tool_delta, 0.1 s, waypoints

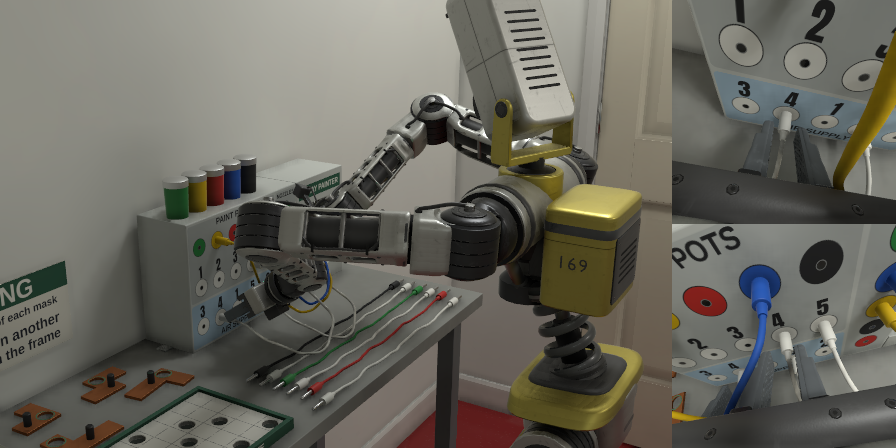R -136 607 1668, -70 57 42, 55 7 83, 24. L -196 689 1583, -69 57 44, 55 1 84, 24. Base. Camera 756, 0 31 95, 100 0 0

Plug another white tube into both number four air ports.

R496498478501500499501 L499498484501499500500 B500500500
